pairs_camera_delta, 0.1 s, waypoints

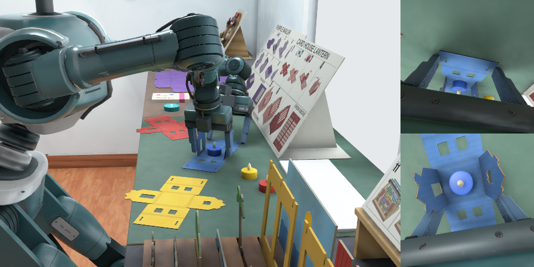R 29 40 1292, 9 85 52, 93 11 -34, 83. L 74 11 1421, -19 96 -22, 94 11 -33, 89. Base. Camera 462, 0 -95 -31

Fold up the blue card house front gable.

R: position x=-6 y=+5 z=-2 rotation rx=+1.9 ry=+0.2 rz=-0.6 grip=-14 | L: position x=-1 y=-1 z=-3 rotation rx=+8.3 ry=+1.0 rz=-2.9 grip=-2 | base forward=+0 left=+0 turn_left=+0.0
